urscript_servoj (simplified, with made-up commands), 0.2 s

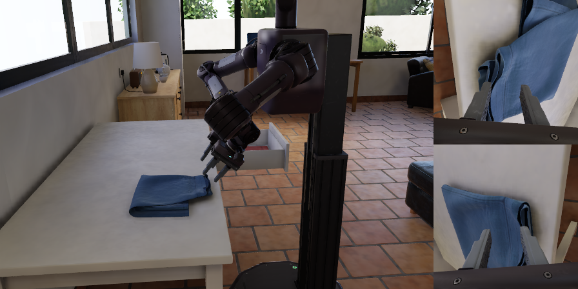R joints 67 40 -117 134 -34 -77 56, 323 -64 256, 61 14 -78, -79 0 -61, 39. L joints 66 40 -117 135 -35 -78 57, 318 66 255, 60 -14 -79, 80 0 60, 39. Torso joints 759. Base. Camera 373 1298 771, -6 -95 -31, -100 7 -2
right: servoj([1.1662, 0.6974, -2.0420, 2.3411, -0.5996, -1.3505, 0.9736])
right: rq_move(165)
left: servoj([1.1574, 0.7026, -2.0401, 2.3476, -0.6180, -1.3530, 0.9884])
left: rq_move(165)
set_torso([0.759])
set_base([0.000, 0.000, 0.0000])

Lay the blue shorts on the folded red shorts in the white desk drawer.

right: servoj([1.0386, 0.7806, -1.8765, 2.3680, -0.6513, -1.3307, 0.8878])
left: servoj([0.9887, 0.7884, -1.8387, 2.3721, -0.6766, -1.3536, 0.8774])
